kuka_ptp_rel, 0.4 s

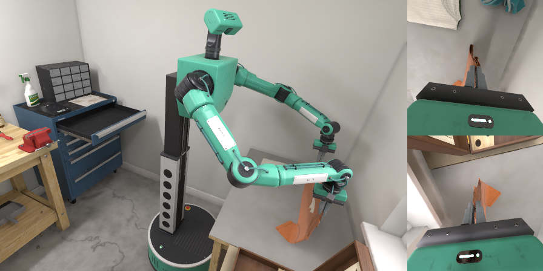R joints 54 25 -51 69 50 -92 -59, 719 -227 1085, 6 0 -100, -100 0 -6, 5. L joints 73 29 -87 67 76 -76 -51, 725 218 1087, 5 0 -100, 100 0 5, 4. Torso joints 921. Base. Camera 461 -1053 1740, -31 83 -47, 91 40 10

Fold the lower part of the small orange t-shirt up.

R: PTP_REL {A1 3.51, A2 -0.27, A3 0.94, A4 -0.84, A5 -0.37, A6 -0.39, A7 -1.10}
R: GRIP(7.0)
L: PTP_REL {A1 2.89, A2 -0.71, A3 1.34, A4 -0.56, A5 -1.11, A6 -1.24, A7 0.20}
L: GRIP(0.0)
